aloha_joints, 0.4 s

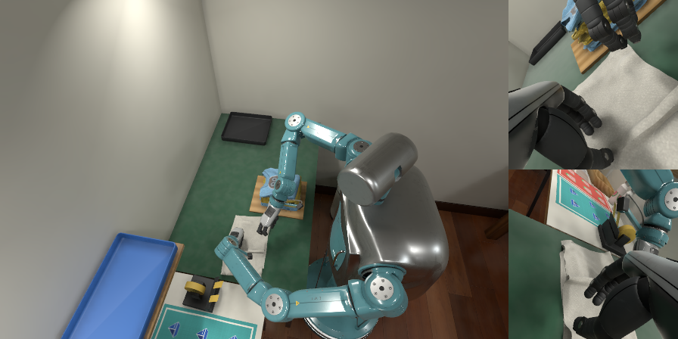R joints 90 46 -111 128 34 -43 55, 403 -81 74, 3 5 -100, 64 77 6, 28, tips 15 25 124, 21 68 125, 4 68 125. L joints 72 9 -79 58 94 -56 -54, 530 -30 19, 0 0 -100, 2 100 0, 30, tips 15 -24 124, 21 -69 125, 4 -69 126. Torso joints 282. Base. Camera 356 466 1195, 10 -61 -78, -99 -9 -5
[1.251, 0.159, -1.379, 1.010, 1.637, -0.977, -0.944, 0.32, 0.015, -0.024, 0.124, 0.021, -0.069, 0.125, 0.004, -0.069, 0.126, 1.569, 0.811, -1.941, 2.228, 0.598, -0.746, 0.957, 0.29, 0.015, 0.025, 0.124, 0.021, 0.068, 0.125, 0.004, 0.068, 0.125, 0.282, 0.000, 0.000, 0.000]

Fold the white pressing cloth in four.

[1.247, 0.157, -1.378, 1.002, 1.637, -0.975, -0.951, 0.31, 0.015, -0.024, 0.124, 0.021, -0.070, 0.125, 0.004, -0.069, 0.126, 1.569, 0.811, -1.941, 2.229, 0.598, -0.747, 0.957, 0.29, 0.015, 0.026, 0.124, 0.021, 0.068, 0.125, 0.004, 0.068, 0.125, 0.282, 0.000, 0.000, 0.000]
